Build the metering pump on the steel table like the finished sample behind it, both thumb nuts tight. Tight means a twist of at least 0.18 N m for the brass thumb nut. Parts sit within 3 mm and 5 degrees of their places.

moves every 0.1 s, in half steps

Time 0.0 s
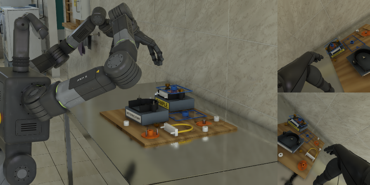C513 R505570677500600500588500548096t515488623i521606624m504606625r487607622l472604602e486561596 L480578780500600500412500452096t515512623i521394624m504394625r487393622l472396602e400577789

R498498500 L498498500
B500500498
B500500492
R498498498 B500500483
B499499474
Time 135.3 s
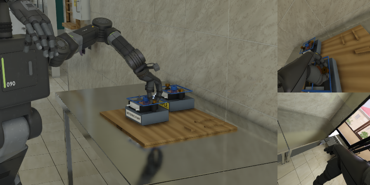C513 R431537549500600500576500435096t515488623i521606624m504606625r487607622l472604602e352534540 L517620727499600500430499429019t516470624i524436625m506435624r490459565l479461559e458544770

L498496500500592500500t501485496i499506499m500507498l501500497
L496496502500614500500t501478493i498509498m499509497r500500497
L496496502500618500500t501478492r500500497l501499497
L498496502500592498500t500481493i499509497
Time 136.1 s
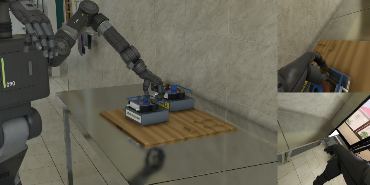C513 R431537549500600500576500435096t515488623i521606624m504606625r487607622l472604602e352533540 L516620727499600501402499521017t516469624i524437625m506436625r490459559l479460553e442525771

L500498502500528500500t498491498i499504499m500504499l500499498e506472484
L500498502500528500500t498492498r500499498
L498498500498528502500t498494498i500503499m500503499l500499499e520460466
L502498504500526500500t497496499i500502500m501502499r500499500
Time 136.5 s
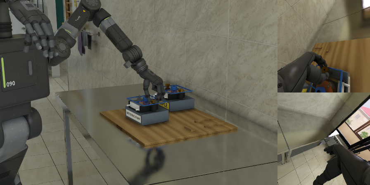C513 R431537549500600500576500435096t515488623i521606624m504606625r487607622l472604602e352533540 L516620727498600500408499540018t515469624i524436625m506435625r490458556l478459551e445519766

L504496504502526498500t498497499r500500501l501500501
L502496504502528498500t498495499m500503499r500500502l501501502
L500498500498530500500t498495498m500502499e468576556
L500498500498530500500t498496499i499502499m500501500
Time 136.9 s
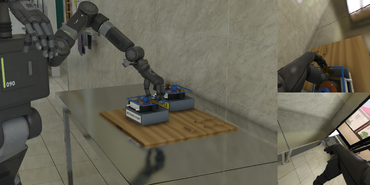C513 R431537549500600500576500435096t515488623i521606624m504606625r487607622l472604602e352533540 L516619728500600500418499557019t514469624i524435626m507436625r490458558l479459553e441526772

L500500498500530500500t500497499r500500501l500500501
L498498496500530500500i499504499r500501502l500500502
L498498496500530500500t501496499i499505499m500502499
L498498496500534500500t501495499i499506499r499500500l501500500
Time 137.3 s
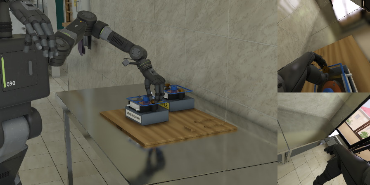C513 R431537549500600500576500435096t515488623i521606624m504606625r487607622l472604602e352533540 L517620728500600500431500573019t514469624i524435626m507436625r490459560l478459555e439537777

L498500498502558500500r500499498l500500499
L498498498502586500500r500499498l500500498
L500498498500608500500t502495499
L500498498500616500500i500505499
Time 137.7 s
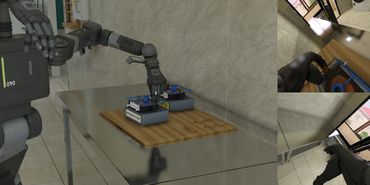C513 R431537549500600500576500435096t515488623i521606624m504606625r487607622l472604602e352533540 L517620727500600500475500597018t514469624i523435626m507436625r490458558l478459553e445549777

L498498498500620500500t502496499i500504499m500501500
L498498498502620500500l500500501
L498498498502620502500r500500501
L498498500502622502500t501496499
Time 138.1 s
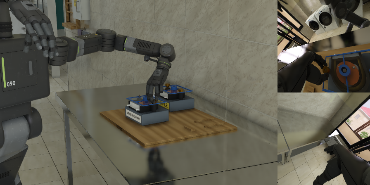C513 R431537549500600500576500435096t515488623i521606624m504606625r487607622l472604602e352533540 L517619727501600500555500584019t515470624i524435626m507436625r490458559l478459553e462557769

L498498500502620500500l501500501
L496498500502618500500
L496498500502588500500
L498498500502542502500
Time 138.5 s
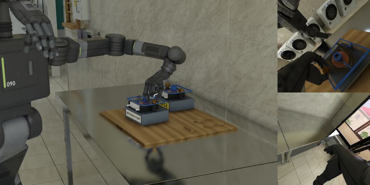C513 R431537548500600500576500435096t515488623i521606624m504606625r487607622l472604602e352533540 L517620727501600500597499523019t515470624i524435626m507436625r490458559l479459554e473561759

L498498502500510500500r500501501
hold
Li499505498
L498498500502494500500t501497500i499503499
